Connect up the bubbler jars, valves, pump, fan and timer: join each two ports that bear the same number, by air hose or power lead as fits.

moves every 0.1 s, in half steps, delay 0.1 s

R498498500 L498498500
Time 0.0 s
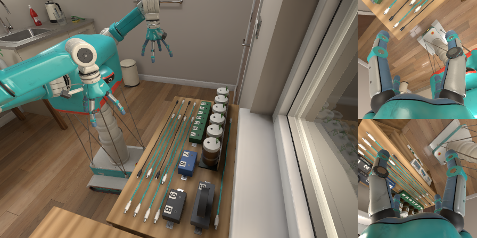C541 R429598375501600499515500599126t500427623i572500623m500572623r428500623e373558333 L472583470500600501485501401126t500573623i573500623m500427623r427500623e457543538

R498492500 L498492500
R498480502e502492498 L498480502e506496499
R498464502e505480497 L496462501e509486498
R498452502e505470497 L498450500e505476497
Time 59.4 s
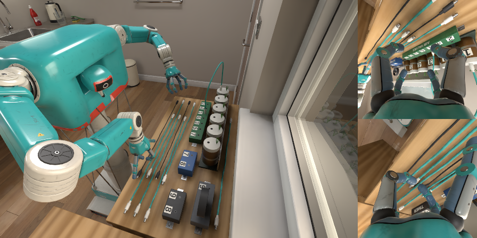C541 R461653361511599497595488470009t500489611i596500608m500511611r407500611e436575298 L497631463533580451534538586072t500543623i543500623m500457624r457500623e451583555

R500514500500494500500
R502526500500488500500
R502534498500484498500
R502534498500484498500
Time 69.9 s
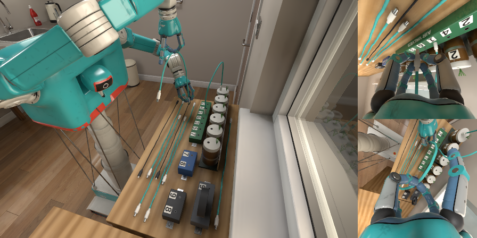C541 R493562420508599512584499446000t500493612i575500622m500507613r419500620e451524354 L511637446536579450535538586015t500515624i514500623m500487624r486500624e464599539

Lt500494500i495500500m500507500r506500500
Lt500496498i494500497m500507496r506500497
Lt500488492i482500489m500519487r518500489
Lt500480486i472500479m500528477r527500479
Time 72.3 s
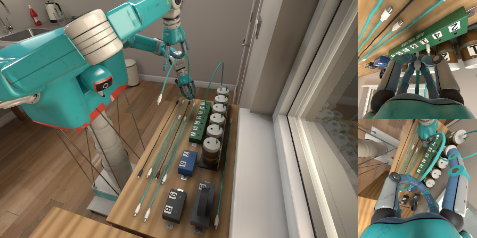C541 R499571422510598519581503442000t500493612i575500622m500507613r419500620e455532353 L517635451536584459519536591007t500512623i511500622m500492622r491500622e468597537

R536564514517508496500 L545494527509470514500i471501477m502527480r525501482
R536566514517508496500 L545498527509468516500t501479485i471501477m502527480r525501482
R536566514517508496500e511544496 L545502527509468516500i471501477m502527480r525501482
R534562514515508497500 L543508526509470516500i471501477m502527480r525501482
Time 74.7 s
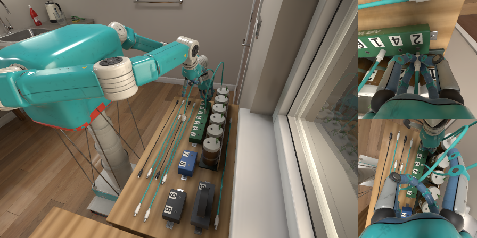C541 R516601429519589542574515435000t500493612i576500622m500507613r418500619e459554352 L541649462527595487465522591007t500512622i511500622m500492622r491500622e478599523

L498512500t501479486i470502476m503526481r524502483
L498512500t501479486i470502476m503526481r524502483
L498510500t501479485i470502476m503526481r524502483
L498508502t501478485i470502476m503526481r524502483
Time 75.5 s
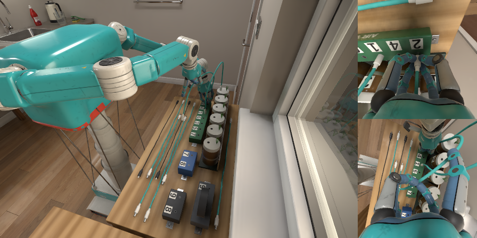C541 R516601429519589542574515435000t500493612i575500622m500507613r418500619e459554352 L541652462527595487465522591007t500512622i511500622m500492622r491500622e478601522

Lt501479485i470502476m503526481r524503483
Lt501479485i470502476m503526481r524503483
Lt501479486i470502476m503526482r524503484
Lt501479486i470502476m504526482r524503484
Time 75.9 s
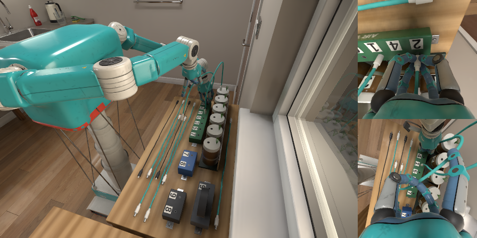C541 R516601429519589542574515435000t500493612i575500622m500507613r418500619e459554352 L541652462527595487465522591007t500512622i511500622m500492622r491500622e478601522

L498504500t501479486i470502476m504526481r523503484
L498510500t501479486i470502476m504526481r523503484
L498516502t501479486i470502476m504526481r523503484
L498524502t501479486i470502476m504526481r523503484
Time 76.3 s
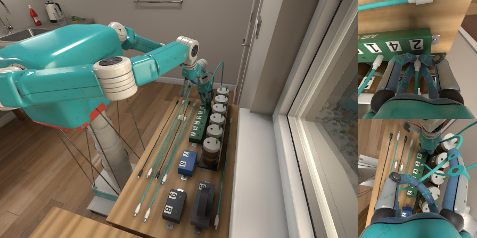C541 R516601429519589542574515435000t500493612i575500622m500507613r417500619e459554352 L541653462528595487465522591007t500512622i511500622m500492622r491500622e478601522

L498530502t501479486i470502476m504526481r523503484
L498536502t500480487i472500479m500529477r527500479
L498538502
L498520500
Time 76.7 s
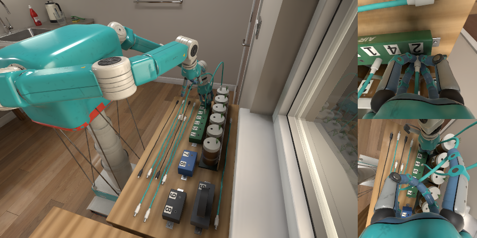C541 R516601429519589542574515435000t500493612i575500622m500507613r417500619e459554352 L541655462528595487465523591006t500512622i511500622m500492622r491500621e477602522

L498512500
L498502500
L498494500500500502500
L498494500
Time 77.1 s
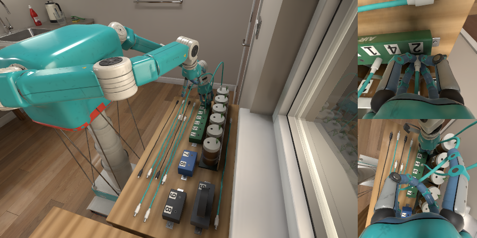C541 R516601429519589542574515435000t500493612i575500622m500507613r417500619e459554352 L541655462527595487465522591007t500512622i511500622m500492622r491500621e477602522

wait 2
Lt500489494i484500491m500516490r515500491
Lt500499500i499500500m500501500r501500500
Lt500501500i501500500m500499500r499500500
Lt500502500i502500500m500498500r498500500
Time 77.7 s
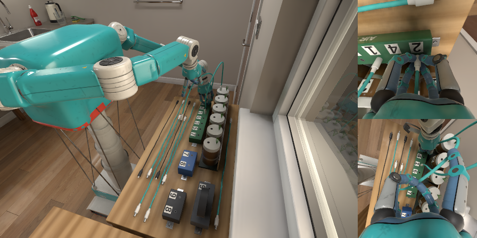C541 R516601429519589542574515435000t500493612i575500622m500507613r417500619e459554352 L541655462527595487465522591009t500514623i513500623m500491623r490500622e477602522

Lt500503499i503500499m500497499r497500499
Lt500508500i508500500m500488500r490500500
Lt500517500i517500500m500480500r481500500
Lt500523500i523500501m500474501r475500501
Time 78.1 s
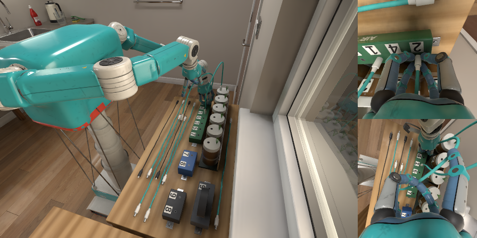C541 R516601429519589542574515435000t500493612i575500622m500507613r417500619e459554352 L541654462527595487465522591028t500522622i521500623m500481623r481500622e477602522

Lt500526500i522500501m500477501r477500501
Lt500524500i515500500
Lt500519500i511500500
Lt500516500i508500500r492500500
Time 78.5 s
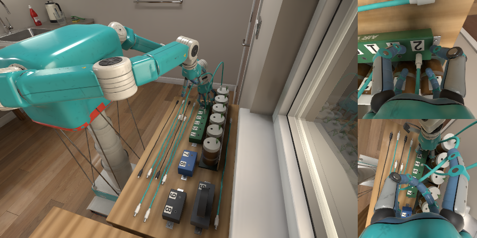C541 R516601429519589542574515435000t500493612i575500622m500507613r417500619e459554352 L540654462527595487465522591076t500548622i540500623m500459624r463500623e478602522

Lt500500501i507500500r491500500
Lt500491501i508500500r490500500
Lt500490501r490500500
Li509500501r489500500
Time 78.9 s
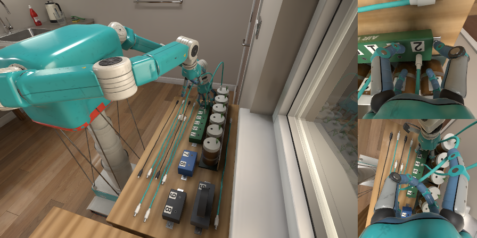C541 R516601429519589542574515435000t500493612i575500622m500507613r417500619e459554352 L540654462527595487465523591074t500546623i541500622m500458624r462500623e477602522

Lt500497500r488500500
L502504502t500497500r488500500
Li509500502r487500500
L499502504
L497498505t500498500i510500502r486500499
L492492508r487500499
L483484513498502498500i509500501r488500499
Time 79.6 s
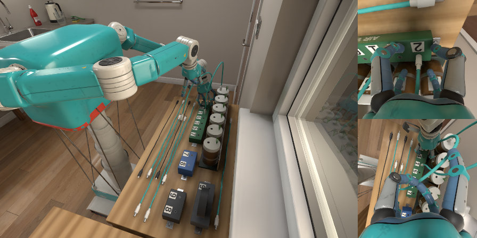C541 R516601429519589542574515435000t500493612i575500622m500507613r417500619e459554352 L539653462527595487465522591071t500542623i544500624m500458624r456500623e477601523

L470474516497506497500t500501500r493500499
L458466515492508498500i496500499r505500500
L449464509488510497500i493500499r509500501
L441468497486514497500i493500499r509500501
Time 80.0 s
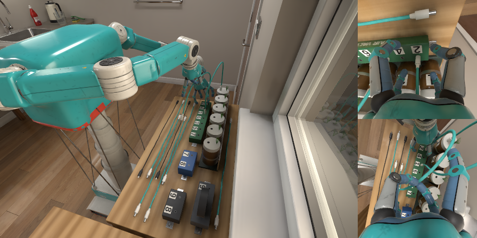C541 R516601429519589542574515435000t500493612i575500622m500507613r417500619e459554352 L533648465528594482469527591071t500543623i548500624m500458624r450500623e472599532

L435470481482518496500
L430474464479520495500
L426478448477522495500
L423480440477524495500
